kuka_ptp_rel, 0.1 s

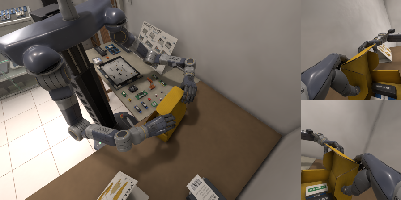R joints 38 22 -41 92 81 -60 -43, 521 -41 181, 17 69 -70, 60 49 63, 65, tips 15 6 125, 20 87 125, 4 85 125, -13 81 122, -27 83 110. L joints 49 43 -53 70 110 -73 -60, 539 132 181, 2 -71 -70, -47 61 -64, 68, tips 15 -5 124, 21 -88 126, 4 -88 125, -13 -89 121, -27 -90 109. Torso joints 601. Base. Camera 648 -389 805, -32 53 -78, 87 50 -2

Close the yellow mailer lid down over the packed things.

R: PTP_REL {A1 0.60, A2 -1.92, A3 0.09, A4 0.86, A5 0.42, A6 -0.14, A7 -3.98}
R: GRIP(63.9)
L: PTP_REL {A1 1.51, A2 -2.27, A3 0.12, A4 2.04, A5 -0.83, A6 0.19, A7 -2.75}
L: GRIP(65.6)
